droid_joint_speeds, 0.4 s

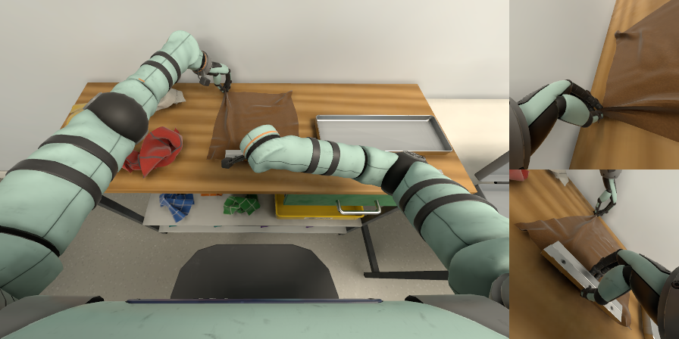R joints 56 25 -63 114 61 -123 123, 436 -3 871, 3 0 -100, 100 2 3, 24, tips 12 20 104, 17 56 105, 4 57 105. L joints 78 18 -40 22 95 -61 -25, 704 106 871, 2 -2 -100, -70 72 -3, 0, tips 12 -36 103, 18 -47 105, 3 -46 104. Torso joints 248. Base. Head 0 55. Camera 127 0 1355, 47 0 -88, 0 -100 0

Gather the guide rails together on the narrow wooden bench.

[-0.01, 0.02, -0.03, -0.04, -0.08, 0.12, -0.08, 0.89, 0.002, 0.000, 0.000, 0.000, 0.000, 0.000, 0.000, 0.000, 0.000, 0.00, 0.00, 0.00, 0.00, 0.00, 0.00, 0.00, 1.00, 0.000, 0.000, 0.000, 0.000, 0.000, 0.000, 0.000, 0.000, 0.000, 0.000, 0.000, 0.000, 0.000, 0.00, 0.00]
